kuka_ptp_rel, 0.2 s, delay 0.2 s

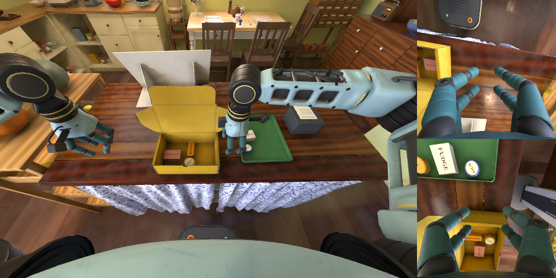R joints 103 36 -98 114 99 -85 -108, 402 -82 1027, 1 0 -100, -100 -9 -1, 55, tips 18 -35 130, 19 35 131, -19 35 131, -19 -36 130. L joints 65 84 -51 127 96 -104 -38, 363 331 1067, 0 2 -100, -16 99 2, 25, tips 19 21 131, 19 -21 131, -19 -21 131, -19 21 131. Torso joints 733. Base. Head -1 54. Camera 127 1 1424, 59 -1 -81, -1 -100 0

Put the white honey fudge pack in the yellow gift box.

R: PTP_REL {A1 -2.01, A2 -1.42, A3 0.22, A4 -12.11, A5 -0.81, A6 -0.53, A7 -11.83}
R: GRIP(55.5)
L: PTP_REL {A1 0.00, A2 -0.16, A3 -0.03, A4 -0.12, A5 -0.08, A6 -0.06, A7 0.01}
L: GRIP(25.6)
